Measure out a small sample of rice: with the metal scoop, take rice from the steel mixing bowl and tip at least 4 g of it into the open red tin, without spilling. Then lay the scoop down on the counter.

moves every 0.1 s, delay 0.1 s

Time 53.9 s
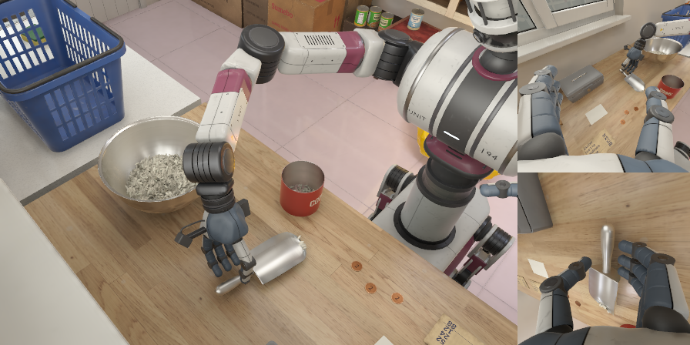C549 R491683354518590461438542566039t500472645i523528647m500529646r477529647e502628454 L590617333405529488493518598126t500576645i523426647m500426647r477426647e716633323

R493453514m500498500
R495457512
R496468509
R497480505
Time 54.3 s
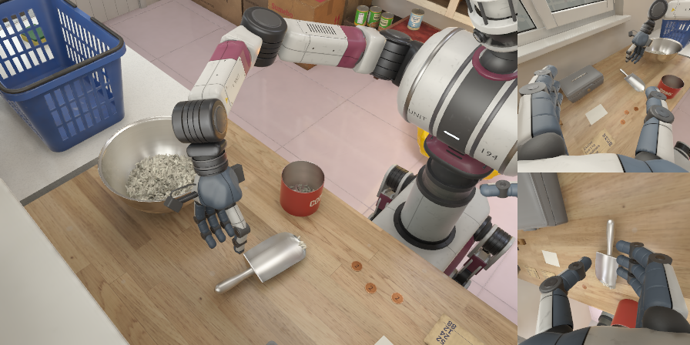C549 R488664360518590461438542566037t500472645i523526647m500527646r477527647e503621458 L590617333405529488493518598126t500576645i523426647m500426647r477426647e716633323

hold
hold
hold
R500500500
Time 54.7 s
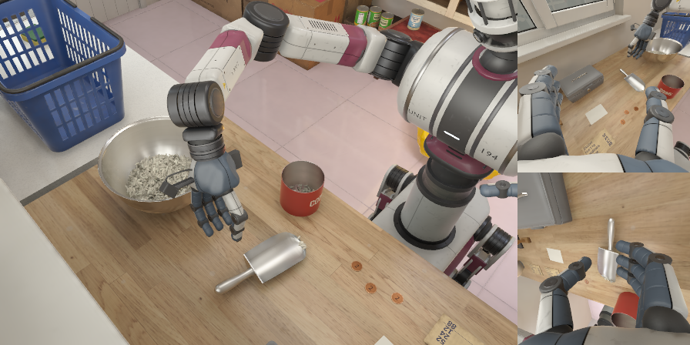C549 R488661361518590461438542566037t500472645i523526647m500527646r477527647e503620458 L590618333405529488493518598126t500576645i523426647m500426647r477426647e716633323

hold
hold
hold
hold
